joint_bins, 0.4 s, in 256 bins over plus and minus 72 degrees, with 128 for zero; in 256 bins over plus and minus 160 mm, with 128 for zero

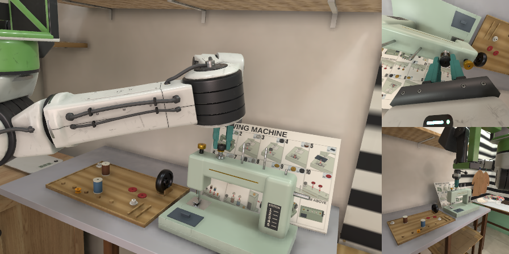R joints 58 102 -85 101 103 -93 9, 861 -134 256, 0 0 -100, -57 82 0, 26. Torso joints 416. Base. Camera 126 -556 540, 78 57 -27, 60 -79 6

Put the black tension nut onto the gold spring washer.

128 133 123 128 132 134 208 44 128 128 128 128
